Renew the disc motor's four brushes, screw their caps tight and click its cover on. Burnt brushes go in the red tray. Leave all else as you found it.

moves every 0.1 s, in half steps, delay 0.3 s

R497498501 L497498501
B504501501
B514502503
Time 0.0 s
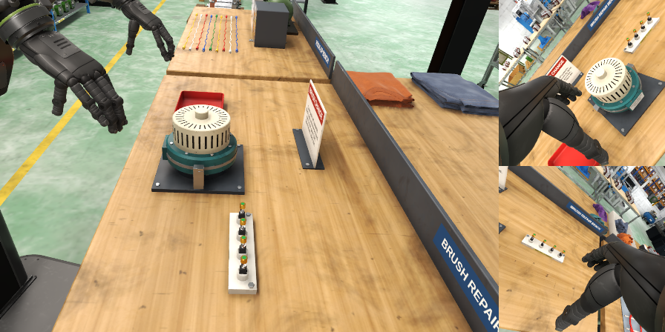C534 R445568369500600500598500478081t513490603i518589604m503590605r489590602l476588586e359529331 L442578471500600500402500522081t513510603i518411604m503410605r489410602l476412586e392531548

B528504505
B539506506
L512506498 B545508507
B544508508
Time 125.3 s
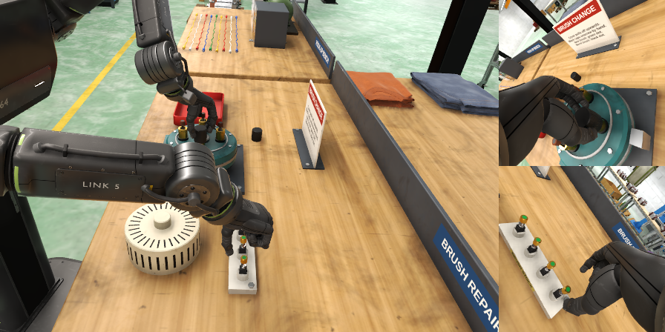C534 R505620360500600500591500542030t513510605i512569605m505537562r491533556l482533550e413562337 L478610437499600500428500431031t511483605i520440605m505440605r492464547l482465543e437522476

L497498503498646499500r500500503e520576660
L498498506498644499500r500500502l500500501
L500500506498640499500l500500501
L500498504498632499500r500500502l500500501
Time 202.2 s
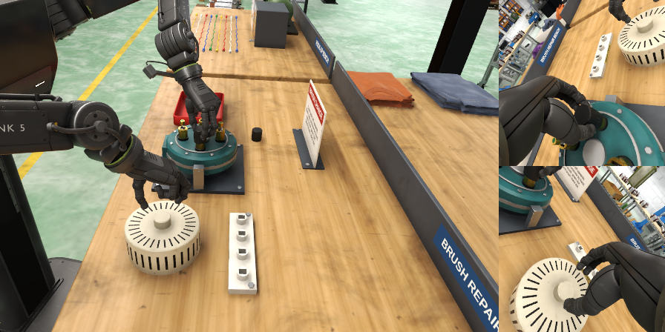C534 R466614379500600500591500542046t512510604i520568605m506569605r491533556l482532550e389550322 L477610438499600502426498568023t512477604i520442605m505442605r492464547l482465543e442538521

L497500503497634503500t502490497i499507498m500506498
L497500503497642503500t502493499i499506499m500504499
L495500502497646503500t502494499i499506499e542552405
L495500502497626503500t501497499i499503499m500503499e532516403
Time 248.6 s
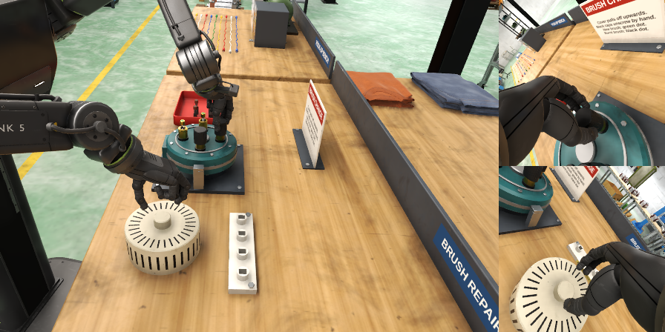C534 R466614379500600500591500542046t512510604i520568605m506569605r491533556l482532550e389550322 L488610450500600500459500409027t513483605i520444605m505444606r492466556l482467550e440525479

L498498499497646501500r500500498e513590681
L497498501498644499500r500500498l500500498e500600667
L498498504498626499500t502472489m501515494r500500498l500500498
L497498503497606497500
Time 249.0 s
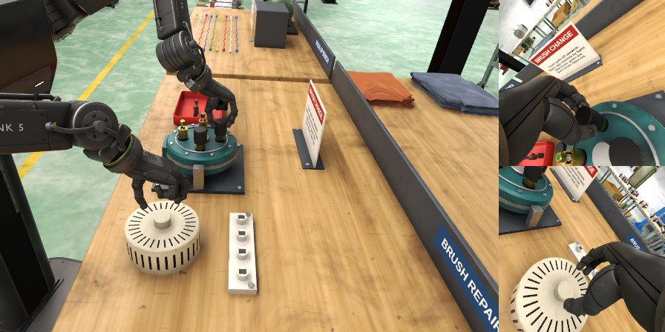C534 R466614379500600500591500542046t512510604i520568605m506569605r491533556l482532550e389550322 L488610449499600501406499467023t514479604i519443605m504445605r492466553l482467548e442528503

L497498501498590499500t501472489r500500498l500500498
L497498501498584499500
L497498501497582501500
L497498501497580501500r500499498l500499499
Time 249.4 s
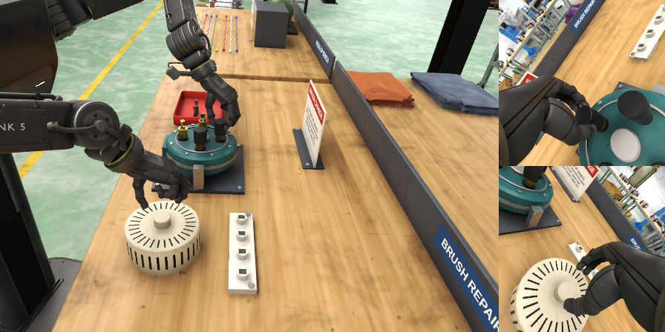C534 R466614379500600500591500542046t512510604i520568605m506569605r491533556l482532550e389550322 L488610450500600501408499540023t514479604i520443605m505444605r492466550l482467545e441541526

L497498501497580501500
L496498500498578499500
L496498500497566501500t496472489r500499499l500499499
L493498501499550502500
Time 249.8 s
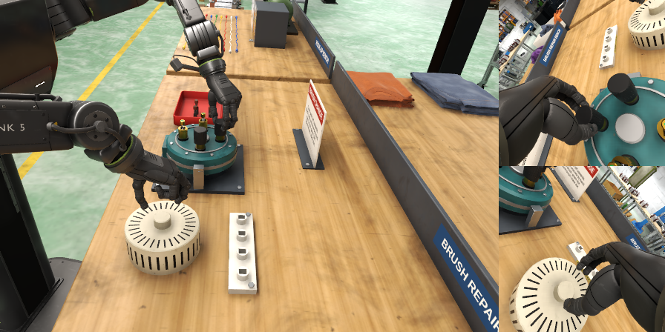C534 R466614379500600500591500542046t512510604i520568605m506569605r491533556l482532550e389550322 L488610450500600501437500578023t516479604i520443605m505445605r492466549l482466544e440545531

L496498500500492500500t493472489i499516495m500513494
hold
hold
Lt493472489r499499500
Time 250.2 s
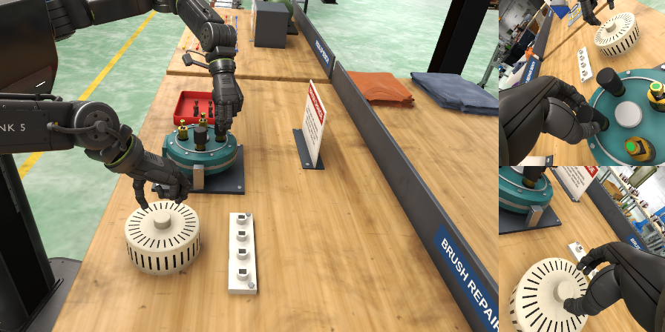C534 R466614379500600500591500542046t512510604i520568605m506569605r491533556l482532550e389550322 L489610450501600500468500595022t519479604i519443605m505445605r492465547l482465543e441553532

L497498501
Lt495479493i498512497m500511496
L497496501500504500500t498492498i499504499m500504499r501500500
L497492501499508502500t500501500i500499500m500499500r501501500
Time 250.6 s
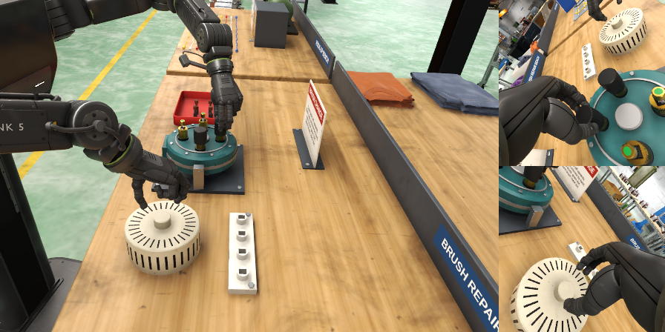C534 R466614379500600500591500542046t512510604i520568605m506569605r491533556l482532550e389550322 L489610450501600500461500592022t516479604i520443605m505445605r492464547l482465543e441551533

L497482501499512502500i500499500m500499500
L496472500499514502500t499501500i500499500m500498500
L497458503500504500500t500502500i500498500m500498500
L492446510500492500500t499505500i500494500m500494500r500500501l500500501
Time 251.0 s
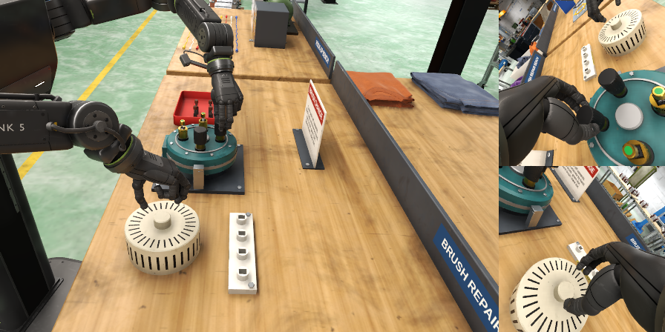C534 R466614379500600500591500542046t512510604i520568605m506569605r491533556l482532550e389550322 L489610450500600500463500593026t517480604i520441605m505443606r492464547l482465542e441551533

L481446531500476500500t498507500i500493500m500492499r500502502l501502502e471464529
L465452559500466500500t497505500i500496500r500501505l500501503
L445468594500458500500r499501503l501502503
L430484620500454500500t498500500m500499500r499500502l500501504
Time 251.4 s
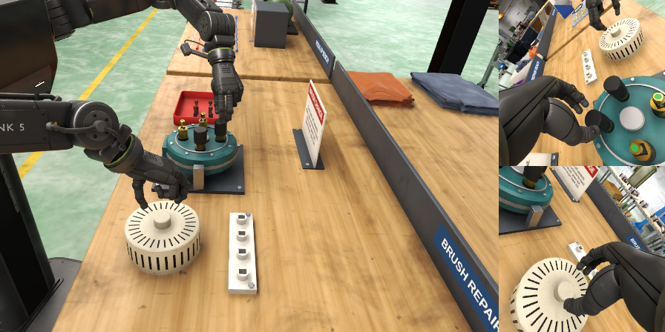C534 R466614379500600500591500542046t512510604i520568605m506569605r491533556l482532550e389550322 L488604450500600500466500594031t517483604i520439605m505440606r492465547l482465543e440550533

L420504635500450500500r499499503
L419522637499446502500l500500503
L425554623501440503500r500499503
L437586604501436503500r500500502
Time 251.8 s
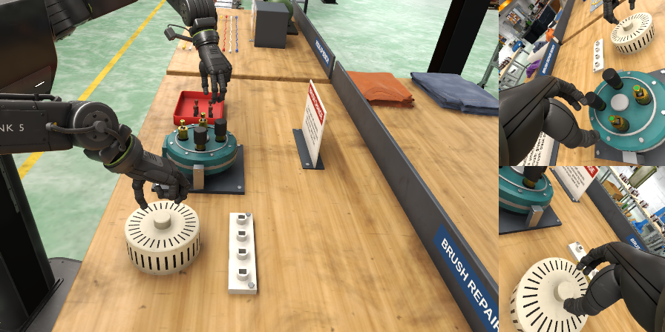C534 R466614379500600500591500542046t512510604i520568605m506569605r491533556l482532550e389550322 L480598466501600500443501582041t513487604i520434605m505434605r491466551l482467547e429547546

L455616572502438501500
L473628543502444501500r500501501
L485612520502458501500
L493584506500472500500
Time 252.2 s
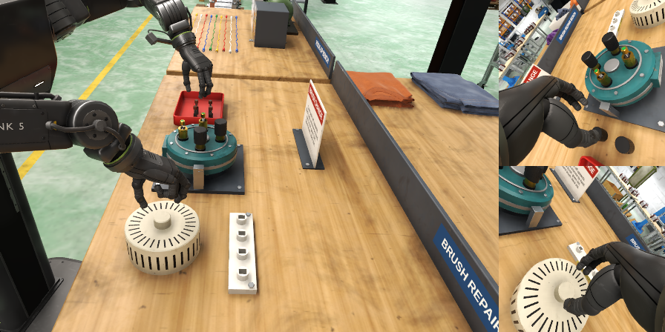C534 R466614379500600500591500542046t512510604i520568605m506569605r491533556l482532550e389550322 L469605484500600499422501562040t513487604i520435605m505434605r491465555l482467549e410558562

L496548500500484500500
hold
hold
hold
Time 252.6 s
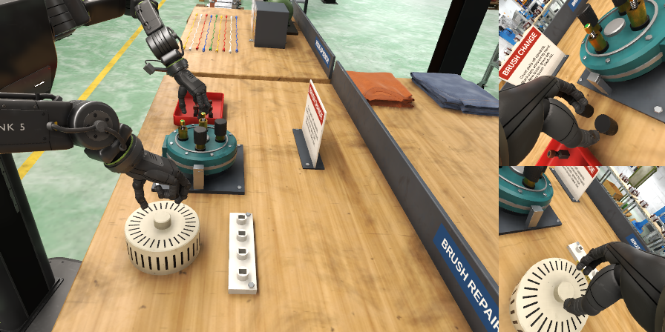C534 R466614379500600500591500542046t512510604i520568605m506569605r491533556l482532550e390550322 L466625489500600500407500538040t513487604i520435605m505434605r491466556l482467550e408564563

L497500501
hold
L498508499e504510502
L495520496e510516498
L495532496
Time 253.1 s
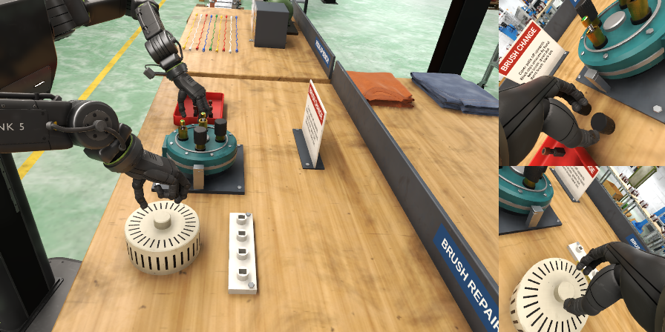C534 R466614379500600500591500542046t512510604i520568605m506569605r491533556l482532550e389550322 L466627489500600500407500536040t513487604i520435605m505434605r491466556l482467550e409564563

L495542496
L496542498
L498534499
L497524501t500495500i500505500m500505500
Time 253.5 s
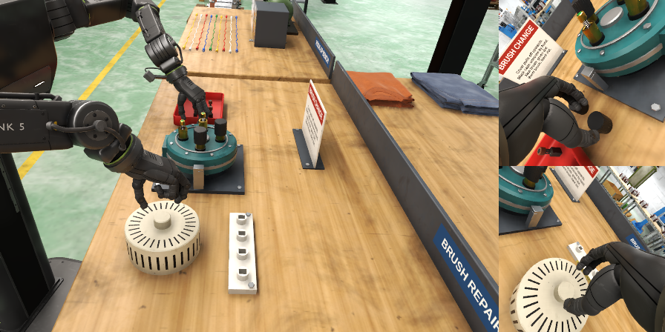C534 R466614379500600500591500542046t512510604i520568605m506569605r491533556l482532550e389550322 L465630489500600500407500536040t513487604i520435605m505434605r491466556l482467550e410566563

hold
Lt500495500i500505500m500505500
L498500499t499496500i500506500m500505500
Lt499496500i500506500m500505500
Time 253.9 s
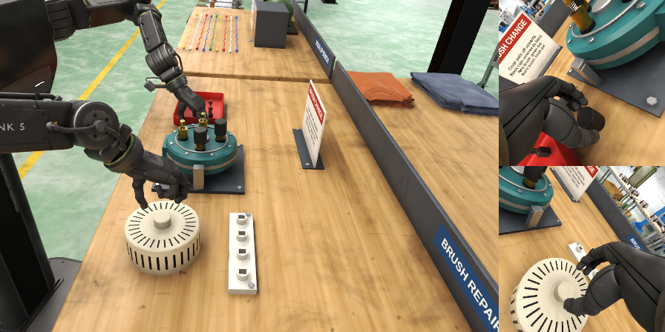C534 R466614379500600500591500542046t512510604i520568605m506569605r491533556l482532550e390550322 L465636489500600500407500536038t513486605i520436605m505435605r491466556l482467550e411568562

Lt500496500i500506500m500505500
Lt500501500i499500500m500505500
Lt501494499i499504499m500502499
Lt502483496i499509498m500505498r500500498l500500499
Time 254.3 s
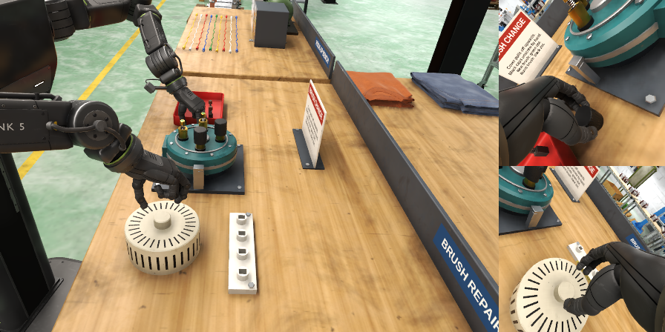C534 R466614379500600500591500542046t512510604i520568605m506569605r491533556l482532550e389550322 L465637489500600500407500536027t512481605i520442606m505442605r491466556l482467550e412568562

Lt502474492i499513496m500509496l501500498
L498498499r500500497
L497498497t502475492i498514496m499511496l501499498
Lr500500498l501500498
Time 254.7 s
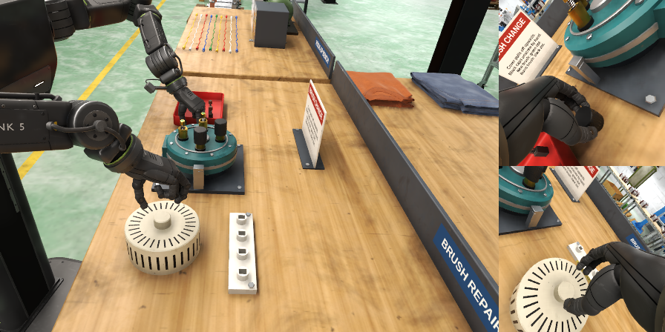C534 R466614379500600500591500542046t512510604i520568605m506569605r491533556l482532550e390550322 L465637489500600500407500536025t513481605i520444606m505444605r491466555l482467549e412568562

Lt504475491i497514495m499512495r500500498l500500498
Lt504474491i497515495r500500498l500500498
Lr500500498l500500498
Lt504473490r500500498
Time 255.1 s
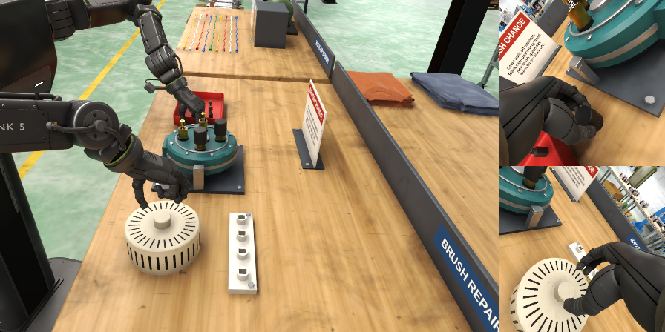C534 R466614379500600500591500542046t512510604i520568605m506569605r491533556l482532550e390550322 L465637488500600500407500536023t511479605i521444606m505444605r491466552l483467547e412568561

L497496501500498500500r500499498l500499498
L497478501500492500500
L498454499500482500500
L498416499500462500500i497516495r500499499l500499499
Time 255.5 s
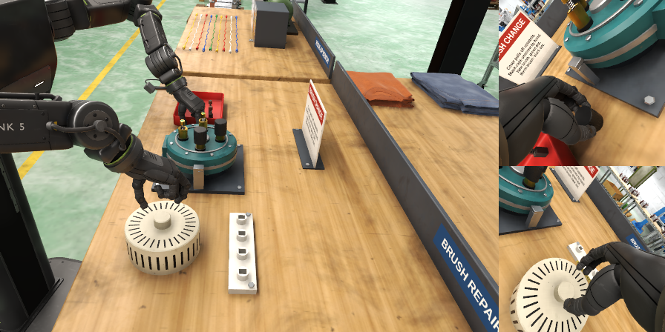C534 R466614379500600500591500542046t512510604i520568605m506569605r491533556l482532550e389550322 L465637488500600500407500536022t512479604i521444606m504444605r492467550l482467544e412568561

L499388497500446500500
L498380490501438498500e539456475
L497386481500438500500e553432461
L497396471500438500500t504473490i497516494r500499499e565382438
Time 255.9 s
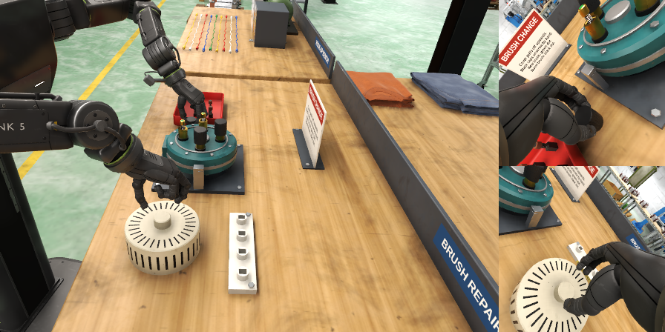C534 R466614379500600500591500542046t512510604i520568605m506569605r491533556l482532550e389550322 L465628488500600500403500523022t512479604i521444606m504444605r492465548l482465543e412567562

L497400449502430501500e574310386
L498398428502414501500e566262326
L500410400504404500500e554266271
L500428376504400500500e533312239
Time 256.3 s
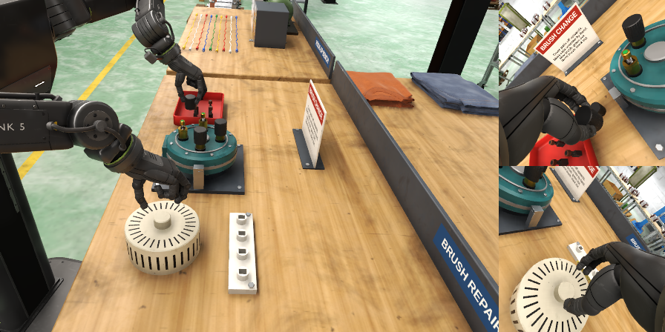C534 R466614379500600500591500542046t512510604i520568605m506569605r491533556l482532550e390550322 L465612486500600499400500493022t512479604i520444606m504444605r492465548l482465542e419557557

L498458360503408499500e521374238
L494482359501418498500e506428258
L493516387501430498500e499470296
L494544422498440499500e504502341
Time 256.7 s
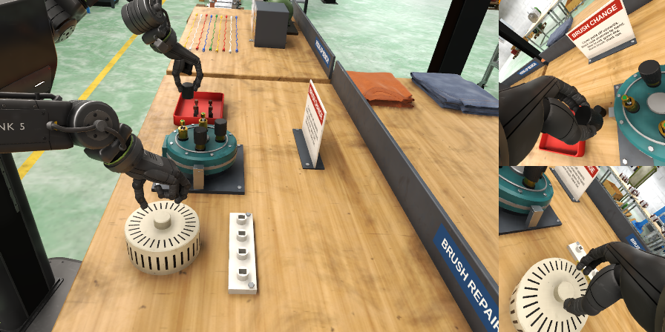C534 R466614379500600500591500542046t512510604i520568605m506569605r491533556l482532550e390550322 L466597468499600500420499440023t512479604i520444606m504444605r492464547l482465542e429521525

L495558459498450499500e514524395
L498558484498462499500e521532435
L499542497500476500500
L498524504
